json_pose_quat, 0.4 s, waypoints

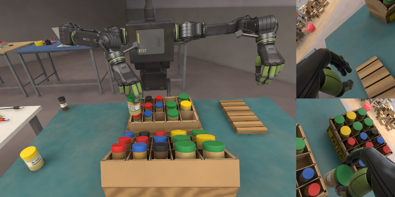R 566 -60 994, -1 -1 -100, 81 59 -1, 44, tips 15 17 124, 24 75 125, 7 75 125, -10 42 56, -22 41 51. L 481 457 1004, -1 -1 -100, -100 0 1, 15, tips 15 -32 124, 24 -62 126, 7 -62 125, -10 -41 66, -21 -39 59. Base. Camera 1116 46 1317, -85 -7 -51, -4 100 -7
{"right": {"position": [0.566, -0.060, 0.994], "rotation": [0.002, -0.451, -0.892, 0.007], "gripper": 0.044, "thumb": [0.015, 0.017, 0.124], "index": [0.024, 0.075, 0.125], "middle": [0.007, 0.075, 0.125], "ring": [-0.010, 0.042, 0.056], "little": [-0.022, 0.041, 0.051]}, "left": {"position": [0.481, 0.457, 1.004], "rotation": [0.004, 0.705, -0.709, 0.001], "gripper": 0.015, "thumb": [0.015, -0.032, 0.124], "index": [0.024, -0.062, 0.126], "middle": [0.007, -0.062, 0.125], "ring": [-0.010, -0.041, 0.066], "little": [-0.021, -0.039, 0.059]}, "base": [0.000, 0.000, 0.000]}

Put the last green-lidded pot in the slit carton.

{"right": {"position": [0.537, 0.089, 0.994], "rotation": [0.002, -0.406, -0.914, 0.003], "gripper": 0.029, "thumb": [0.016, 0.028, 0.123], "index": [0.024, 0.069, 0.124], "middle": [0.006, 0.069, 0.124], "ring": [-0.010, 0.042, 0.057], "little": [-0.021, 0.041, 0.052]}, "left": {"position": [0.481, 0.458, 1.004], "middle": [0.007, -0.062, 0.124], "ring": [-0.010, -0.041, 0.065]}}
